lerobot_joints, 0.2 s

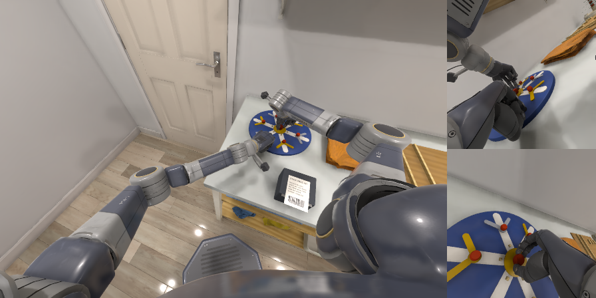R joints 50 77 -94 68 42 -80 92, 590 -424 36, 0 0 -100, 40 -92 0, 19, tips 15 29 124, 24 63 125, 6 63 125, -10 43 56, -22 42 51. L joints -18 55 -76 53 16 -12 40, 491 -324 20, 25 -48 -84, -39 74 -54, 0, tips 21 -44 80, 17 -51 125, 6 -43 74, -10 -40 66, -22 -38 60. Torso joints 582. Base. Head -12 53. Camera 106 -17 585, 59 -12 -80, -21 -98 0
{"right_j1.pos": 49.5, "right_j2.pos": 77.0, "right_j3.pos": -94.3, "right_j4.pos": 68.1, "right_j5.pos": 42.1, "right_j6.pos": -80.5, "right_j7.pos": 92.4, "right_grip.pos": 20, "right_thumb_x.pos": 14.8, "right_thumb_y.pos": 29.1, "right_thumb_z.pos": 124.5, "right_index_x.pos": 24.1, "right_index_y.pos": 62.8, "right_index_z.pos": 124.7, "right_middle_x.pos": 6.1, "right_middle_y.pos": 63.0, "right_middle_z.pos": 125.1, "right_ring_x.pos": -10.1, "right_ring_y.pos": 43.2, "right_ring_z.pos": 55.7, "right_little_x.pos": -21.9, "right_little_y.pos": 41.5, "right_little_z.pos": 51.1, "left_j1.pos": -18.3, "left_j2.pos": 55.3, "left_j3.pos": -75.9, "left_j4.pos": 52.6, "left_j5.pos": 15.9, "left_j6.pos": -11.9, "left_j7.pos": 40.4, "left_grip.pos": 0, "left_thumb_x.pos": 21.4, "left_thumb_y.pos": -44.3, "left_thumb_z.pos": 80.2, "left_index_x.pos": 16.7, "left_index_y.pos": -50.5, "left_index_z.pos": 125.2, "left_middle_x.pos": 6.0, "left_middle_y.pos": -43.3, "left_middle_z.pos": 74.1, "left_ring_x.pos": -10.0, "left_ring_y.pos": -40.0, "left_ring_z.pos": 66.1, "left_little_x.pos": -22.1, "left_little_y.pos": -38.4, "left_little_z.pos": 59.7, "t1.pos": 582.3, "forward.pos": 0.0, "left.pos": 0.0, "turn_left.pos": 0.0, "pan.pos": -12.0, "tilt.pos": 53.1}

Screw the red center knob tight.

{"right_j1.pos": 49.5, "right_j2.pos": 77.5, "right_j3.pos": -94.9, "right_j4.pos": 67.8, "right_j5.pos": 42.8, "right_j6.pos": -80.2, "right_j7.pos": 92.4, "right_grip.pos": 4, "right_thumb_x.pos": 16.8, "right_thumb_y.pos": 44.1, "right_thumb_z.pos": 120.5, "right_index_x.pos": 23.1, "right_index_y.pos": 57.9, "right_index_z.pos": 123.3, "right_middle_x.pos": 5.4, "right_middle_y.pos": 57.1, "right_middle_z.pos": 123.1, "right_ring_x.pos": -10.2, "right_ring_y.pos": 43.5, "right_ring_z.pos": 55.4, "right_little_x.pos": -21.8, "right_little_y.pos": 42.2, "right_little_z.pos": 51.2, "left_j1.pos": -18.4, "left_j2.pos": 55.3, "left_j3.pos": -76.0, "left_j4.pos": 52.3, "left_j5.pos": 16.0, "left_j6.pos": -11.9, "left_j7.pos": 40.4, "left_grip.pos": 0, "left_thumb_x.pos": 21.4, "left_thumb_y.pos": -44.4, "left_thumb_z.pos": 80.3, "left_index_x.pos": 16.7, "left_index_y.pos": -51.5, "left_index_z.pos": 125.2, "left_middle_x.pos": 5.9, "left_middle_y.pos": -43.3, "left_middle_z.pos": 74.1, "left_ring_x.pos": -10.1, "left_ring_y.pos": -40.7, "left_ring_z.pos": 66.3, "left_little_x.pos": -22.4, "left_little_y.pos": -38.4, "left_little_z.pos": 60.3, "t1.pos": 582.2, "forward.pos": 0.0, "left.pos": 0.0, "turn_left.pos": 0.0, "pan.pos": -12.0, "tilt.pos": 53.1}
